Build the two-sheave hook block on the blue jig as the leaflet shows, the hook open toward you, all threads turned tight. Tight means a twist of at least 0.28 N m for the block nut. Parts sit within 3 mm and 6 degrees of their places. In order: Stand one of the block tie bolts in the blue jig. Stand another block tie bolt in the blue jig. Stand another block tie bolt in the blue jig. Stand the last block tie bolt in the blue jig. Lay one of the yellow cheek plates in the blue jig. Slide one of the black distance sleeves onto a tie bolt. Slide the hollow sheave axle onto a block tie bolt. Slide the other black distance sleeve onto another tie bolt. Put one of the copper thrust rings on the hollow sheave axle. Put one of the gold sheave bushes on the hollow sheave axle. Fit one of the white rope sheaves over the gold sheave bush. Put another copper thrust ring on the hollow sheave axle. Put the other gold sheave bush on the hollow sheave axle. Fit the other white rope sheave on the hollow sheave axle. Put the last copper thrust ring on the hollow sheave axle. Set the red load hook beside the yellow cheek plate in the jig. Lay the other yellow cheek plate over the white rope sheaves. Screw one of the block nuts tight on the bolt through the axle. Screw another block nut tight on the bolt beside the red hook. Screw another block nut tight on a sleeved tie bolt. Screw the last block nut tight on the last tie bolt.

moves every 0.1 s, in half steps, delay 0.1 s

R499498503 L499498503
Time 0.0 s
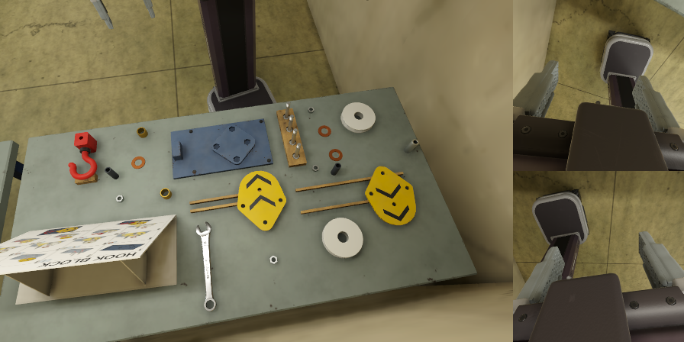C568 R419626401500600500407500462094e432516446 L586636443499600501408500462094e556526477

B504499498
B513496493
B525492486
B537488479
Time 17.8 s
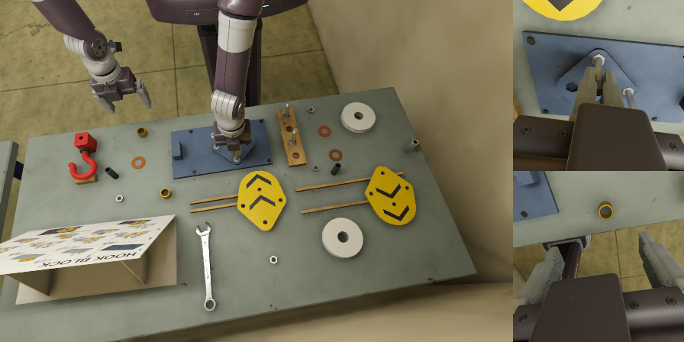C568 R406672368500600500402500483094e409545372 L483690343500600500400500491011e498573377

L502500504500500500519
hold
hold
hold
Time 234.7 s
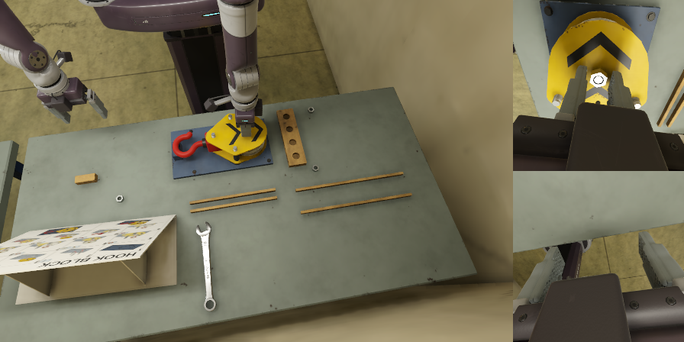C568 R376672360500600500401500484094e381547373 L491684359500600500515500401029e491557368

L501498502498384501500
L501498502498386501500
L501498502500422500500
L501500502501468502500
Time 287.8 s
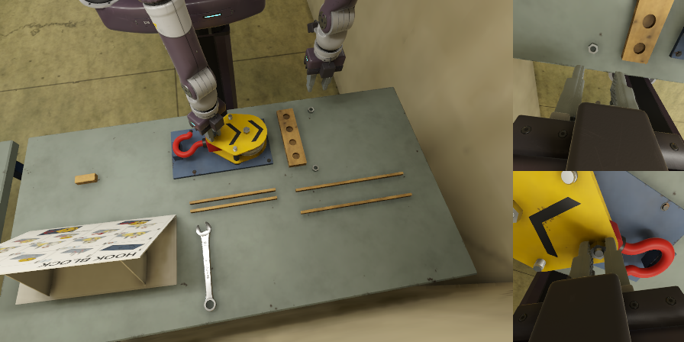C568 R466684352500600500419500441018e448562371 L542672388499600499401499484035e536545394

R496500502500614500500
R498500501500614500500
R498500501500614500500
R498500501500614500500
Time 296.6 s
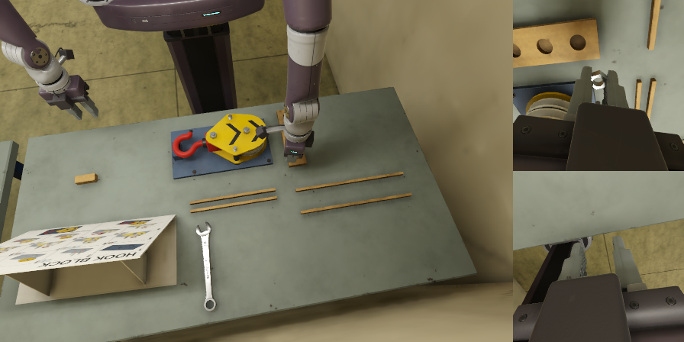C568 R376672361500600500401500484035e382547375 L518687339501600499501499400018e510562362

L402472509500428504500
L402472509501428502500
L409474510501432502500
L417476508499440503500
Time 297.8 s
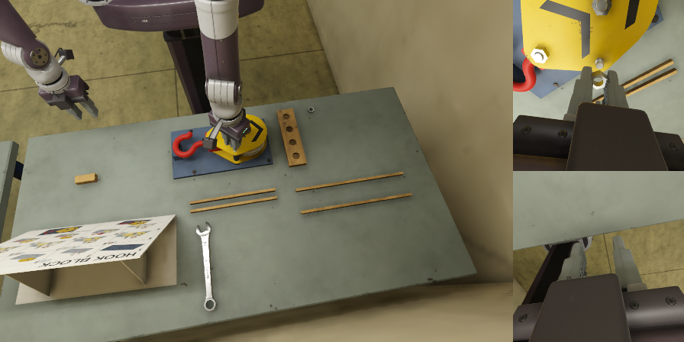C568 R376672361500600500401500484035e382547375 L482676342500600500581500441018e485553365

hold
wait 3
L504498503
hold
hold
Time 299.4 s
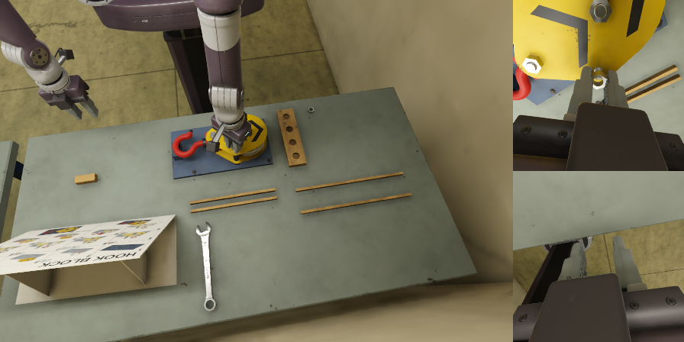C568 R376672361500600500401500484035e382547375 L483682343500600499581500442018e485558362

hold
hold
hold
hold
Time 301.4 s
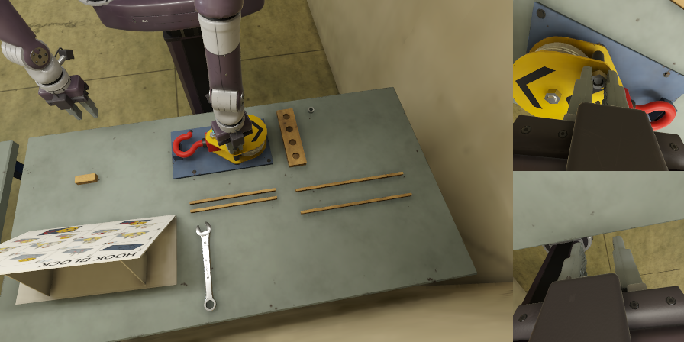C568 R376672361500600500401500484035e382547375 L483684343500600500403500477018e485559362

L501502502499622498500
L501502502497620499500
L503502501497618499500
L503502501499620498500
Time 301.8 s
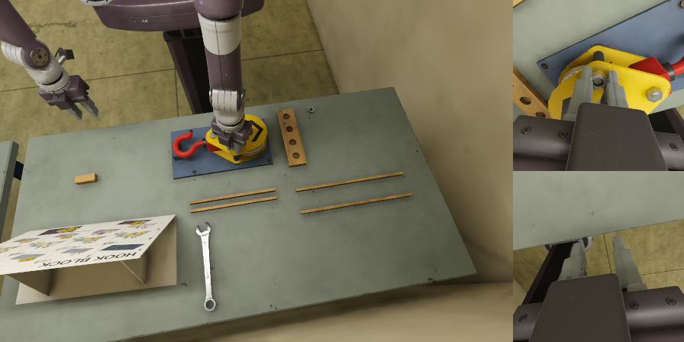C568 R376672361500600500401500484035e382547375 L483684343499600500415500552018e485559362

L501502502499620498500
L501502502496620497500
L503502501496620497500
L503502501499618498500
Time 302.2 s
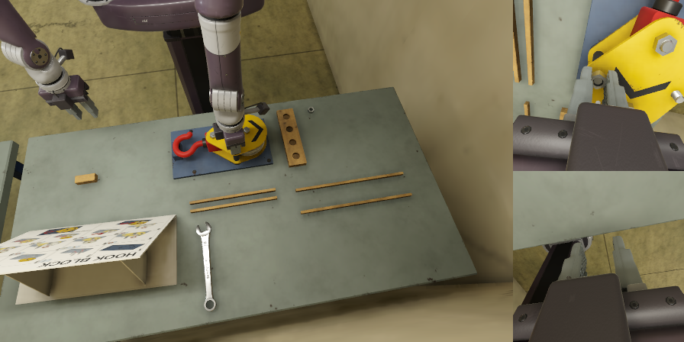C568 R376672361500600500401500484035e382547375 L483684343500600500485500599018e485559362

L503502501499620498500
L503502501497620499500
L503502501497618499500
L503502501497612499500
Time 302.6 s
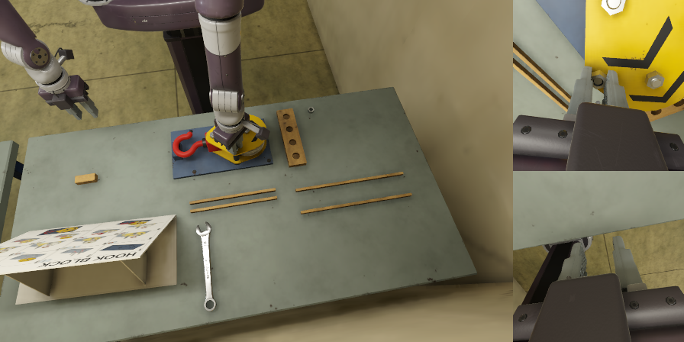C568 R376672361500600500401500484035e382547375 L483684343500600500573500568018e486560362

L501502502497572499500
L501502502497528499500
hold
hold
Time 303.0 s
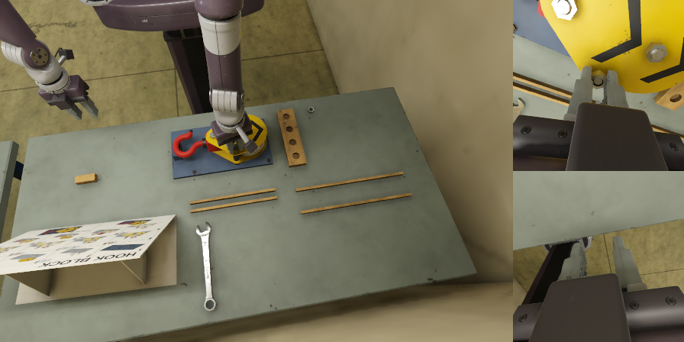C568 R376672361500600500401500484035e382547375 L483684343500600500591500541018e485560363

L501502502498494501511
L503502501498480501500
L501502502498442501500
L501498502500406500500
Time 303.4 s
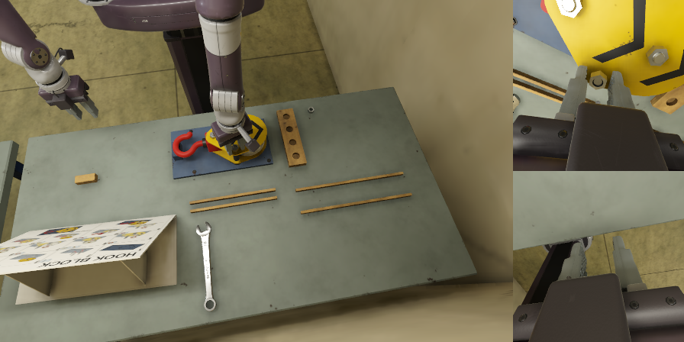C568 R376672361500600500401500484035e382547375 L483684343500600500586501551029e486560362

L501498502500388500500
L501498502498384501500
L501498502499382503500
L501498502501382502500
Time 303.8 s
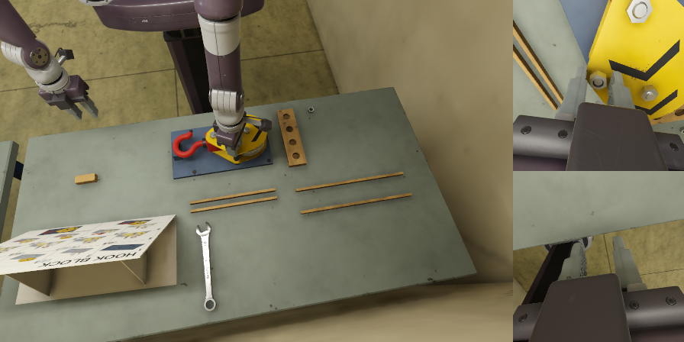C568 R376672361500600500401500484035e382547375 L483684343500600499511501599029e485560363

L502498504501382502500
L502498504501382502500
L501498502501382502500
L501498502501382502500
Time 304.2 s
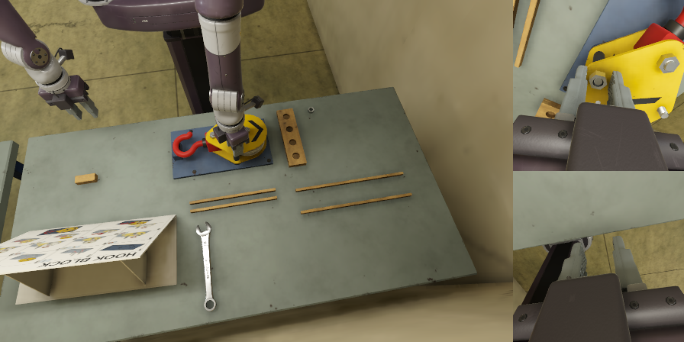C568 R376672361500600500401500484035e382547375 L483684343500600500431500572029e485560363

L501498502499384503500
L501498502498382501500
L502498504501384502500
L502498504501382502500
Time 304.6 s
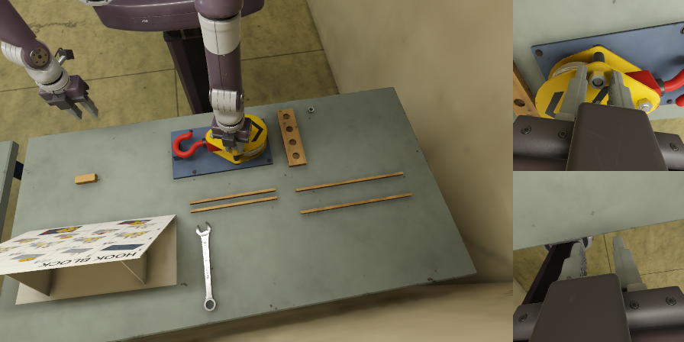C568 R376672361500600500401500484035e382547375 L483684343500600499400500506029e485560363

L501498502501382502500
L501498502499382503500
L501498502499382503500
L501498502501384502500
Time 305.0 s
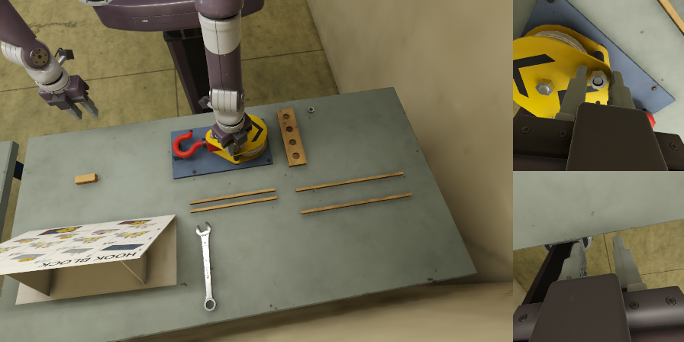C568 R376672361500600500401500484035e382547375 L483684343500600499431499428029e485560363

L501498502501382502500
L501498502500382500500
L501498502498384501500
L501498502498384501500
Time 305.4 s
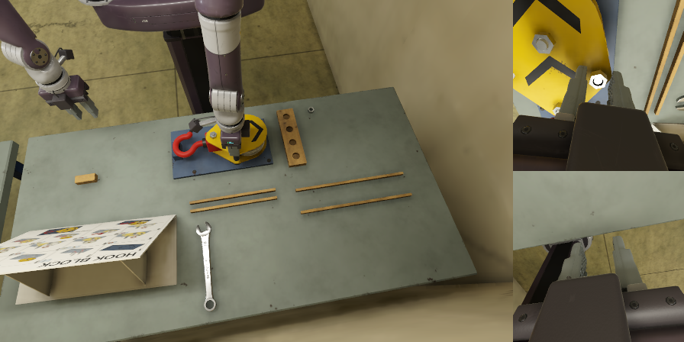C568 R376672361500600500401500484035e382547375 L483684343500600499520499402029e485560363

L502498504499382503500
L501498502501392502500
L501498502501432502500
L501498502500474500500
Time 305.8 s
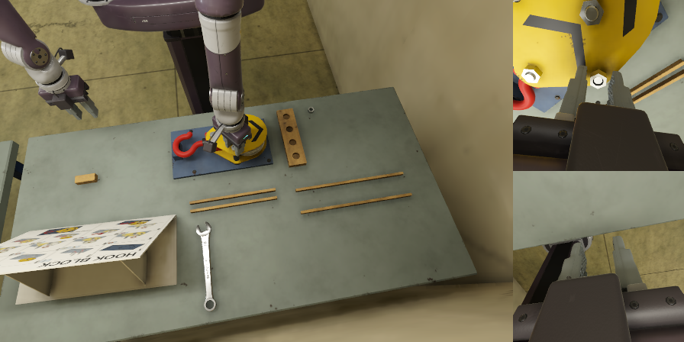C568 R376672361500600500401500484035e382547375 L483684343500600500580500440029e486560363

hold
hold
L502500504500508500471
L502500504500522500500
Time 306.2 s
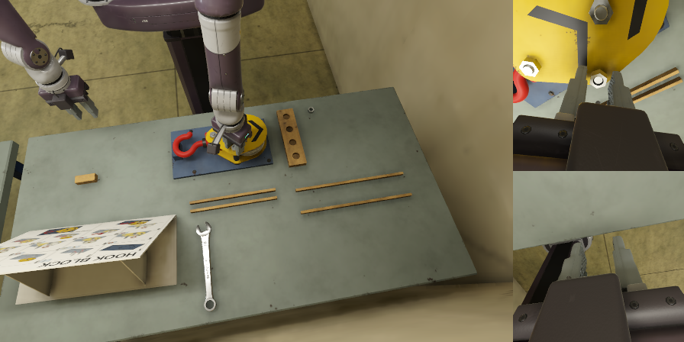C568 R376672361500600500401500484035e382547375 L483684343500600500580500440020e485560363

L501498502500558500500
L501498502499594498500
L501500502499612498500
L501498502499618498500
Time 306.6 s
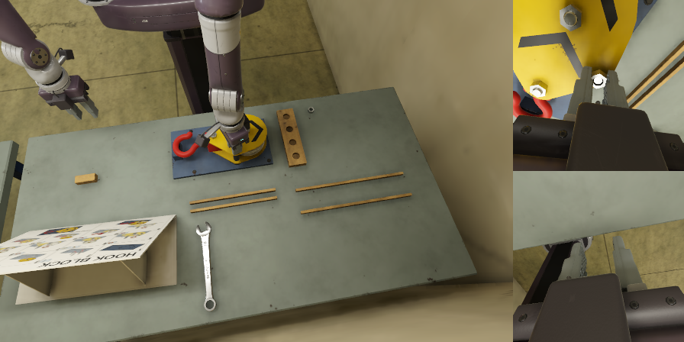C568 R376672361500600500401500484035e382547375 L483684343500600500533500406018e485560363

L503498501499618498500
L503500501499616498500
L501498502499618498500
L501498502499618498500
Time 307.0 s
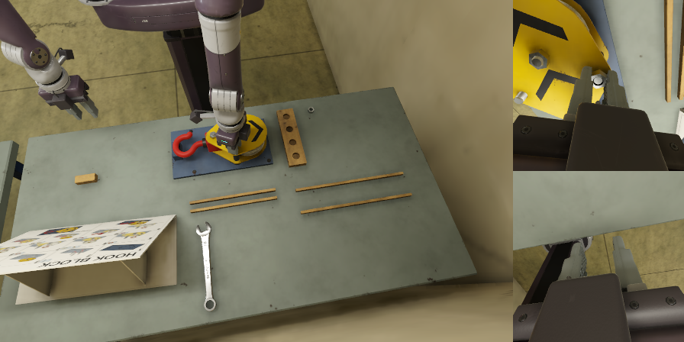C568 R376672361500600500401500484035e382547375 L483684343500600500459500409018e485560363

L503498501499616498500
L503498501499616498500
L501498502499616498500
L501498502499616498500
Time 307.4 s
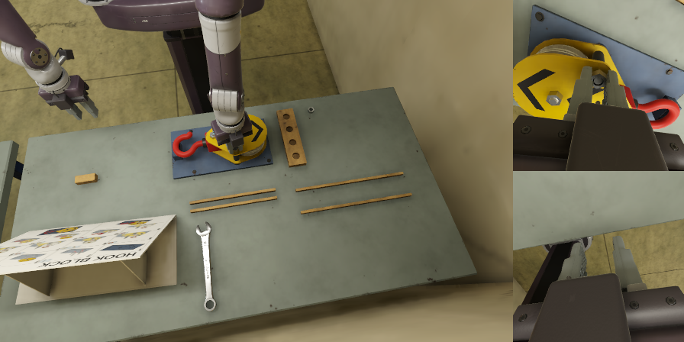C568 R376672361500600500401500484035e382547375 L483684343500600500404500472018e486560363

L501498502499618498500
L503498501499616498500
L501498502497616499500
L501498502497616499500
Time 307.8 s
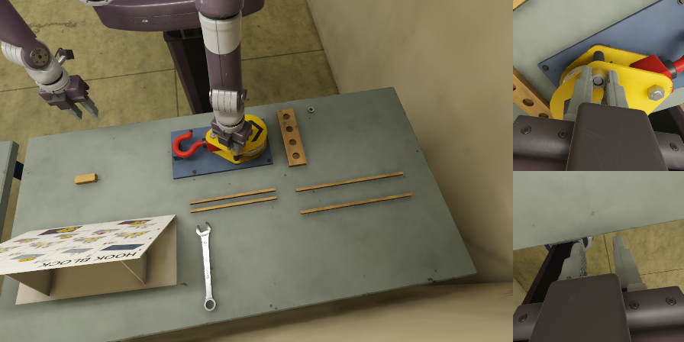C568 R376672361500600500401500484035e382547375 L483684343500600500416500555018e486560364

L501498502499616498500
L501498502499618498500
L501498502497618499500
L501498502497618499500
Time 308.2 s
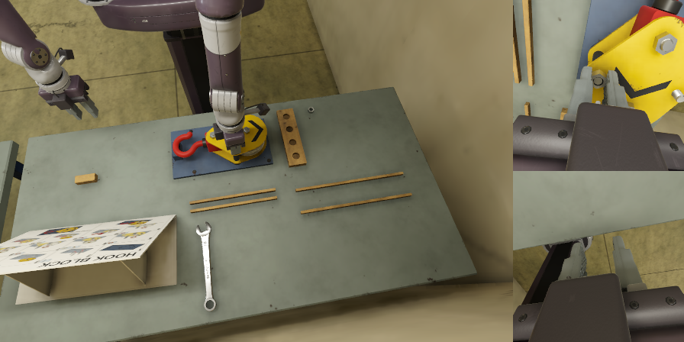C568 R376672361500600500401500484035e382547375 L483684343500600500497500600018e486560364

L501498502497618499500
L501498502497618499500
L501498502497616499500
L501498502497608499500
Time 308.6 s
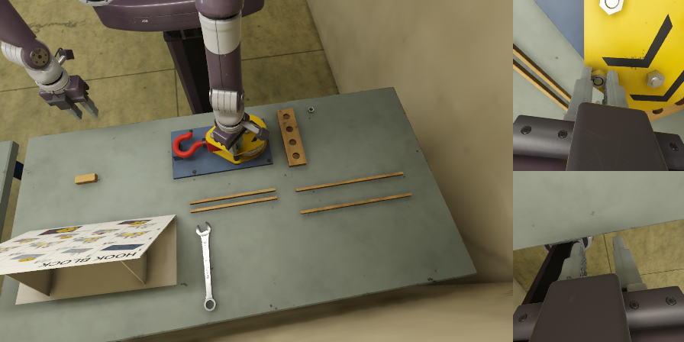C568 R376672361500600500401500484035e382547375 L483684343500600500574500567018e486560364

L501498502497568499500
L501498502498524501500
hold
hold
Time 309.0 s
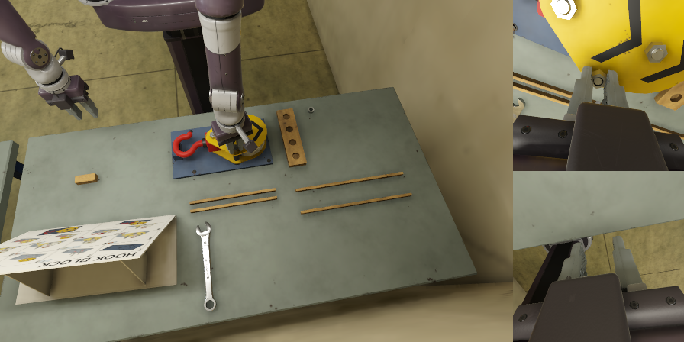C568 R376672361500600500401500484035e382547375 L483684343500600500591500541018e486560364

L501498502500494500511
L501498502500480500500
L501498502498442501500
L501498502498406501500
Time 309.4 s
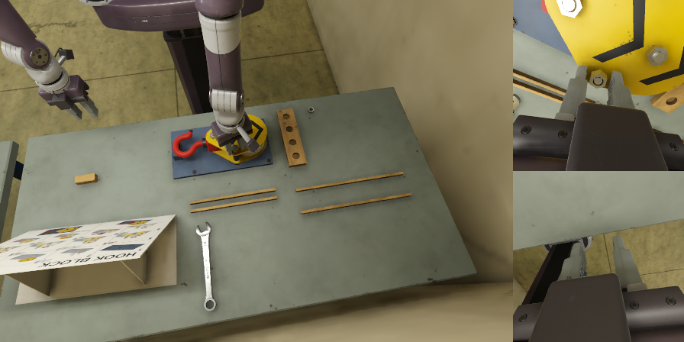C568 R376672361500600500401500484035e382547375 L483684343500600500581500559029e486560364

L502500504499388503500
L501500502501382502500
L501498502501382502500
L501498502500384500500
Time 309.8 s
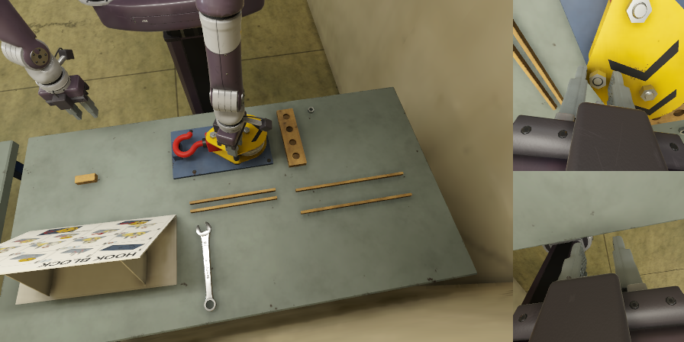C568 R376672361500600500401500484035e382547375 L483684343500600500521501598029e486560364

L502498504501382502500
L501498502501384502500
L501498502501384502500
L501500502499384503500
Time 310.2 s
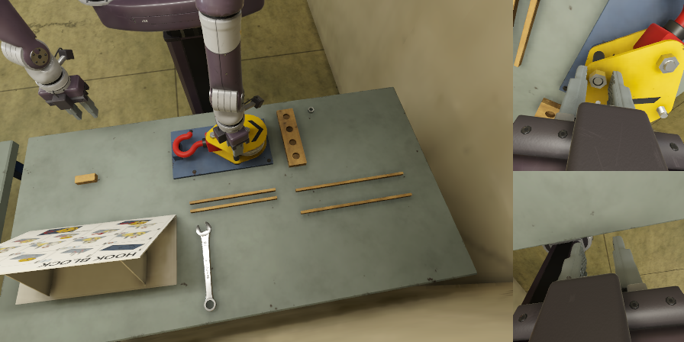C568 R376672361500600500401500484035e382547375 L483684343500600500431500573029e486560364

L501500502498382501500
L502498504501384502500
L502498504501382502500
L501498502501384502500
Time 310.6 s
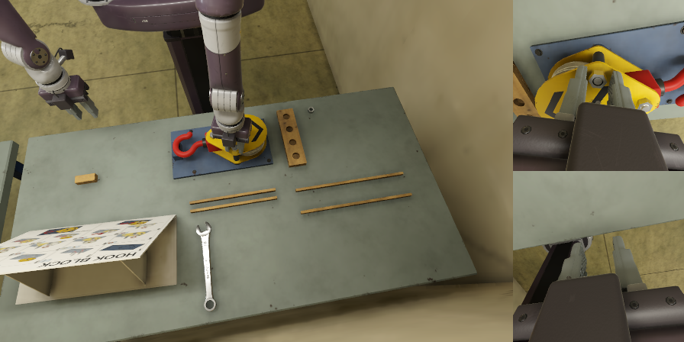C568 R376672361500600500401500484035e382547375 L483684343500600499400500494029e486560364

L501498502501384502500
L501498502499384503500
L501498502498382501500
L502498504501382502500
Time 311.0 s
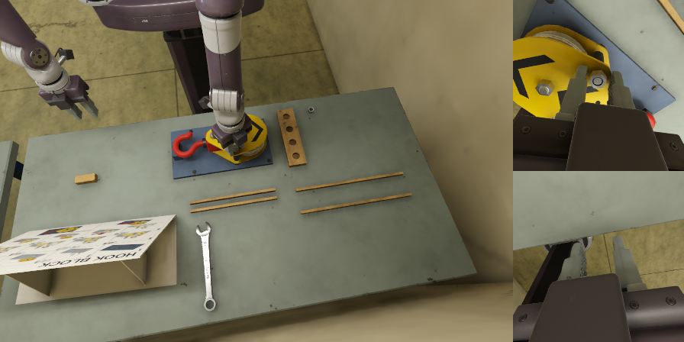C568 R376672361500600500401500484035e382547375 L483684343500600499431499428029e486560364

L501498502501384502500
L501500502499384503500
L501500502498382501500
L501498502500384500500
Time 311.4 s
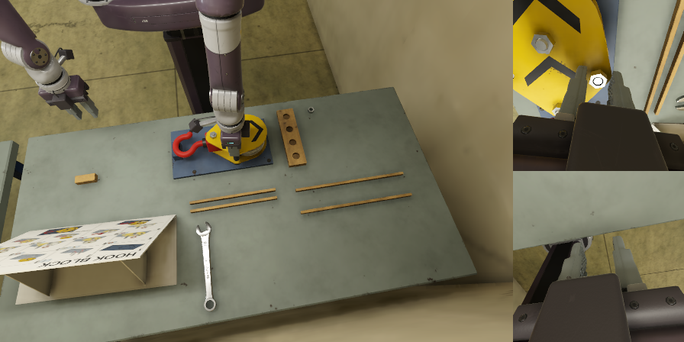C568 R376672361500600500401500484035e382547375 L483684343500600499521499402029e486560364

L501498502501384502500
L501498502499392503500
L501498502498430501500
hold
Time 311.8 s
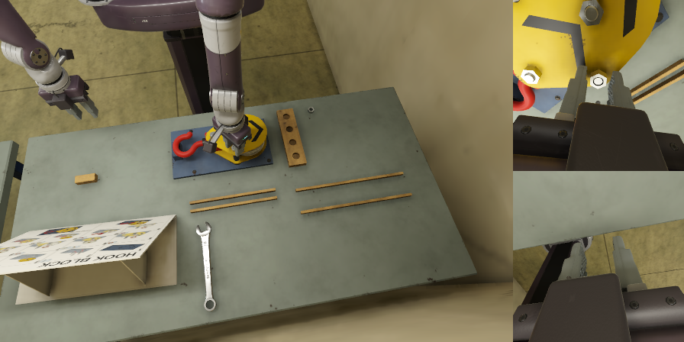C568 R376672361500600500401500484035e382547375 L483684343500600499578500438029e486560364

hold
hold
L501498502500508500471
L503498501500520500500
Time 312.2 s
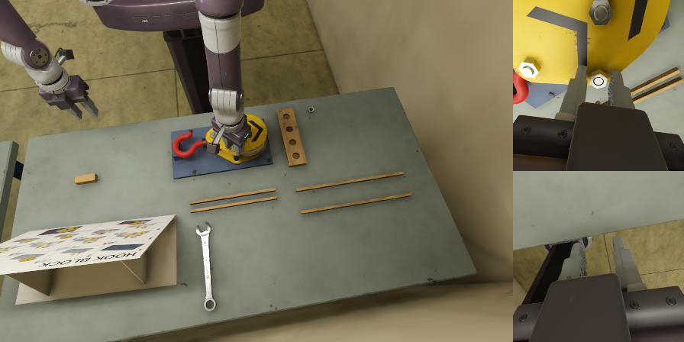C568 R376672361500600500401500484035e382547375 L483684343500600499581500441029e485560364

L503498501500556500500
L502498504500594500500
L502498504499614498500
L501498502499618498500
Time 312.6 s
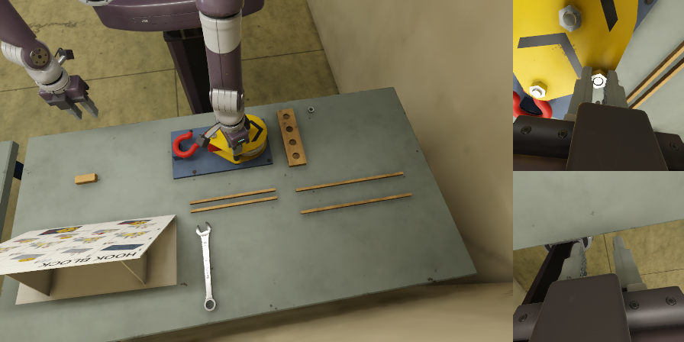C568 R376672361500600500401500484035e382547375 L483684343500600499533499406018e486560365

L501498502499618498500
L501498502499618498500
L501498502499616498500
L503498501499616498500
